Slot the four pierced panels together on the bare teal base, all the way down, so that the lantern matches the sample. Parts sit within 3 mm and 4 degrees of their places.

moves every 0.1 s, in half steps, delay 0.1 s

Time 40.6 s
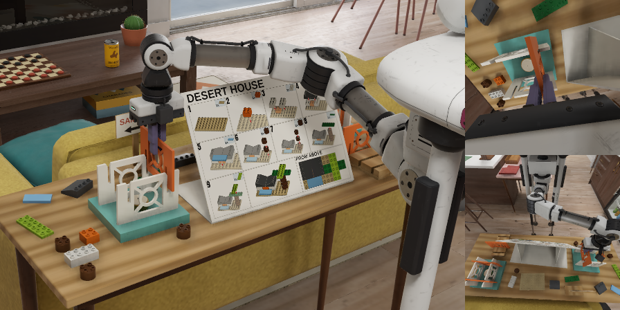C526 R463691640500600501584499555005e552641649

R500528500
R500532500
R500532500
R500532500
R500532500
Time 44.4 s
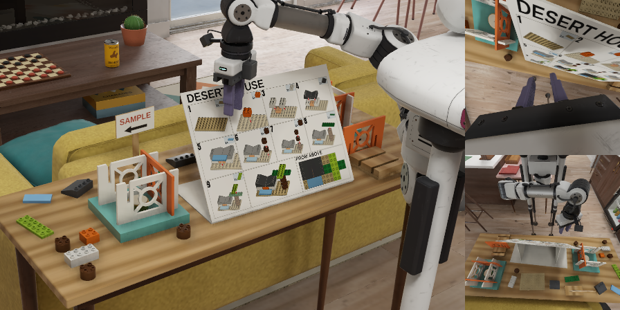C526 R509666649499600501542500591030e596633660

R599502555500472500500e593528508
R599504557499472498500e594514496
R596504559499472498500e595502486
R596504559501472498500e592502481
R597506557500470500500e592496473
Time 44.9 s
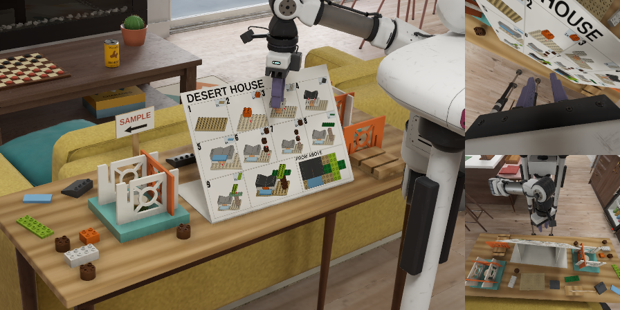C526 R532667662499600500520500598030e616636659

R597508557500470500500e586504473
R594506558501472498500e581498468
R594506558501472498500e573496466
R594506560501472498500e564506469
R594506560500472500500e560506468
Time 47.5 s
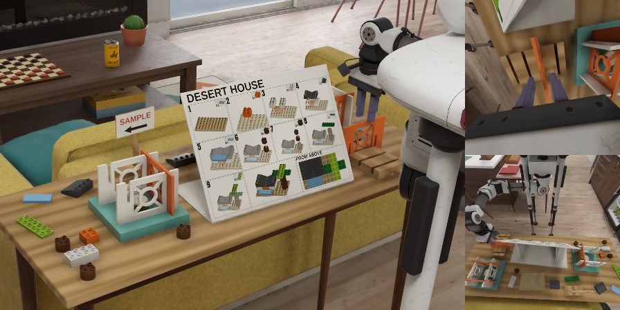C526 R592700717500600499440500580030e651654649

R501544498
R500532500500500500470
R500518500e502504499
R500508500
hold
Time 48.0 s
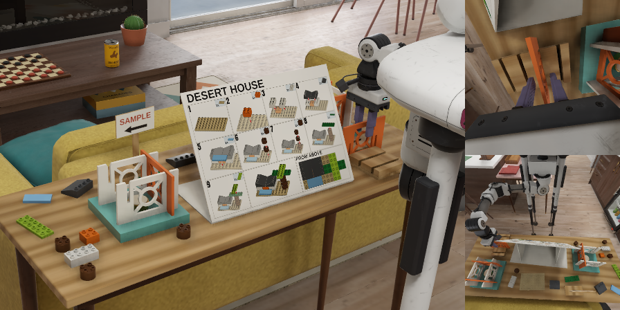C526 R592710717500600499440500580030e652659649

hold
hold
hold
hold
hold
R500474500
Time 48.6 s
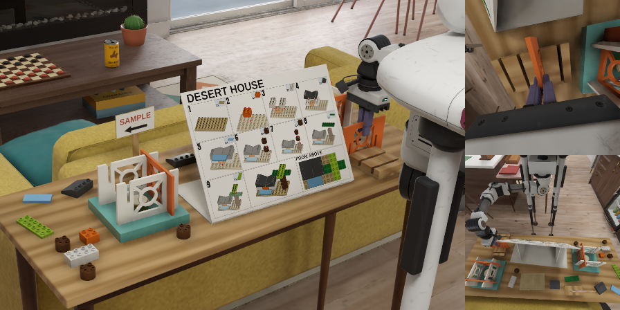C526 R592710716500600499440500580005e652658649

R502446501500502500500
R509418496501508498500e500454492
R522404489500516500500e506444485
R533400476500522500500
R539404461500524500500
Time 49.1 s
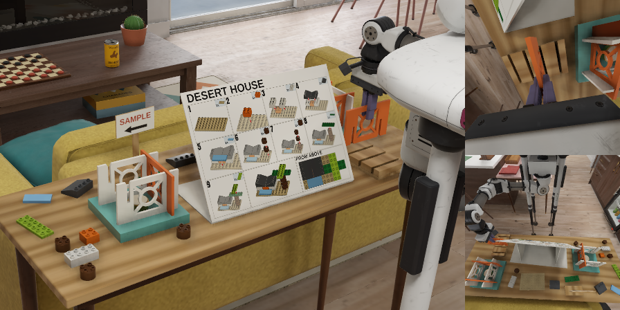C526 R595692715500600500446500584005e653648646

R529412444500522500500
R515420429498522499500e530454456
R488430420498522499500e520454462
R466438417498524499500e510456472
R446448415498524499500e501460480
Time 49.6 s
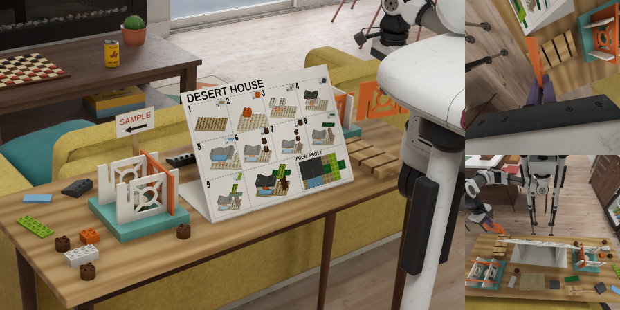C526 R599673701500600500463500593005e659639638

R433456418498524499500e491458487
R423464424499522502500e481460495
R418468426499522502500e473470509
R413472429498522501500e465486524
R411474431498524499500e457486530
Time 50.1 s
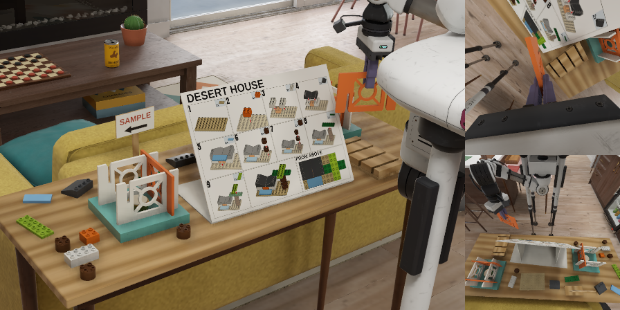C526 R582662681500600501483499599005e657629635

R410476435500524500500e448494538
R407476436499522502500
R407482438499522502500
R406482440500522500500e431470525
R404484441500524500500e423478531
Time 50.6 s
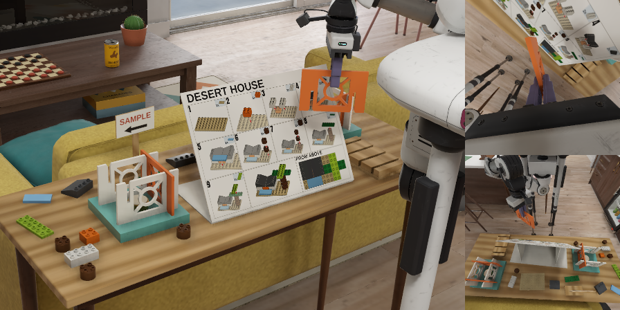C526 R559656664499600500503500600005e643624643

R403486445499524502500e414490537
R402488447499524502500e408496535
R400490447499522502500e400506535
R400490448499522502500e396498526
R399494450500522500500e391502521
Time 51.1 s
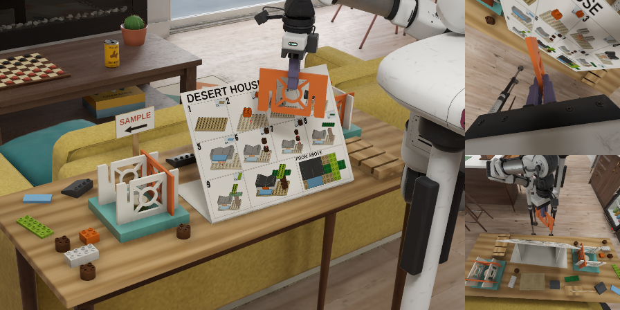C526 R534652649499600501524499597005e620621651

R399496452500524500500e392494509
R396498454499524502500e389500504
R395500458501522502500e388504499
R394504461499522502500e391500490
R393508465499522502500e396496479
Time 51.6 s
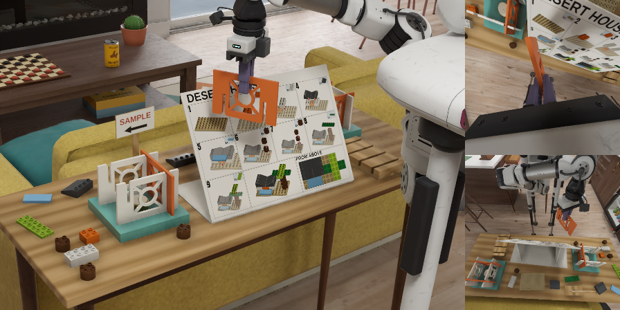C526 R505651636500600501545499589005e586621653

R393508467499524502500e390514479
R392514471501522502500e389522475
R391520475500522500500e395516466
R390524479502522501500e402512455
R390530485501524502500e405516452
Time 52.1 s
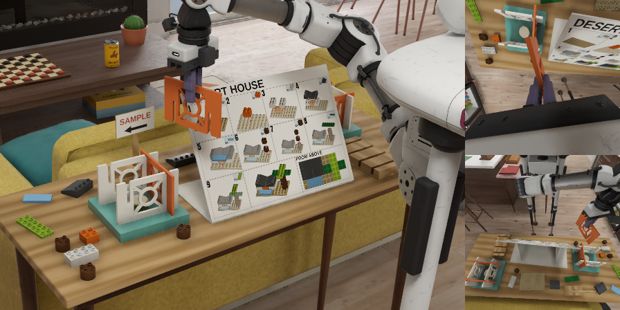C526 R480654629500600501561500579005e564624647

R392538492501524502500e410524449
R397544499499522502500e411530447
R402556503499522502500e415536446
R409566507501522502500
R431566509502520501500
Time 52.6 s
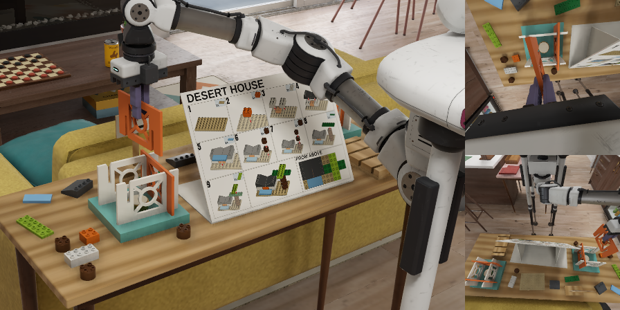C526 R453664626500600501576500565005e540630633

R458560510502516501500
R481544509501510502500
R492526506499504502500
R498512501
R500504500500500500500
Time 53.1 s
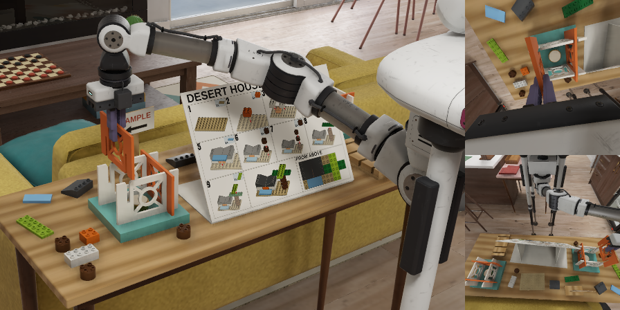C526 R442677627500600501583500556005e531638628

hold
hold
R501506498
R501512498500502500500
R502518499
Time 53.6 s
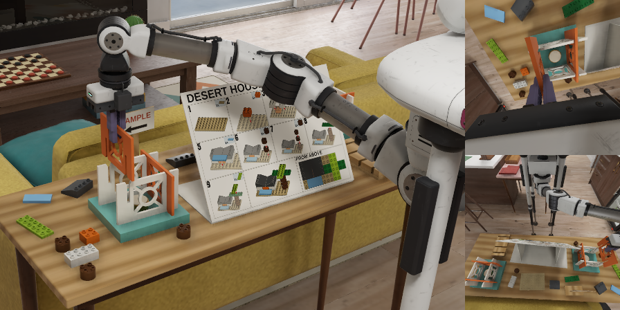C526 R442678627499600502583499556005e531638628

R502520501
R500524500
R500528500e504506507
R499530502
R499530502
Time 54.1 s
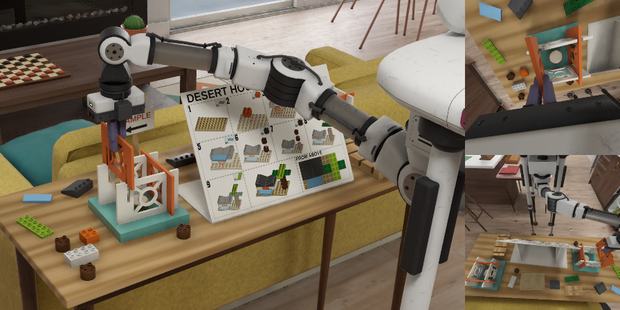C526 R443684627500600502584499555005e532641630

R500532500
R500532500
R500530500
R500528500
R500530500
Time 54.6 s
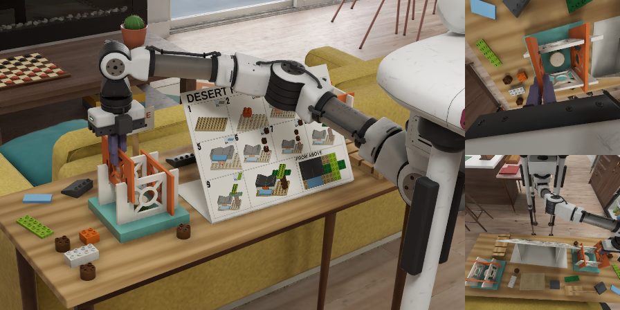C526 R443692627500600502584499555005e533644633

R500532500
R500532500
R500532500e503508505
R500532500
R500528500
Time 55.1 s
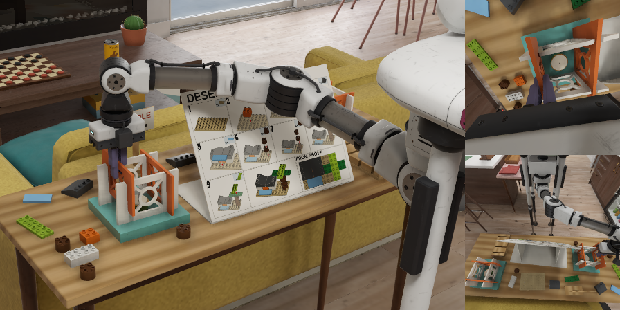C526 R443701627500600502584499555005e533648634

R500524500
R500520500
R500514500
R500510500
hold
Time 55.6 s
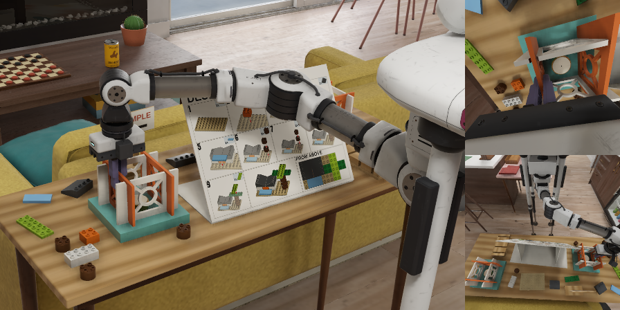C526 R443706627499600502584499555005e533650635

hold
R500500500
hold
hold
hold
R500500500500500500525
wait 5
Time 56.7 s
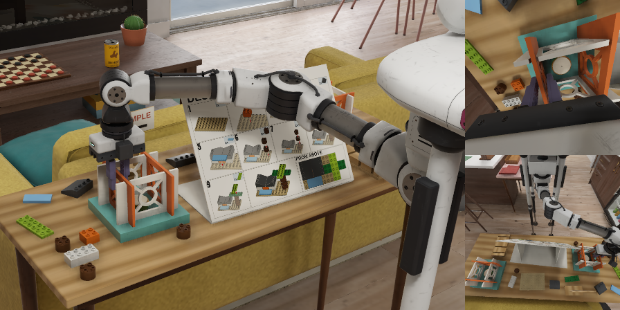C526 R443706627499600502584499555025e533650635

hold
hold
R500494500500500500540
R500480500500500500540
R500458500500500500540
R502434501500500500540
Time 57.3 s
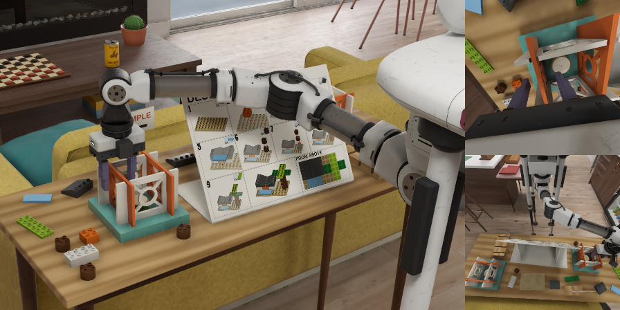C526 R443703627500600502584499555066e533649635

R510416494500500500537
R529410483e524446504
R548414476
R555428473
R550446476
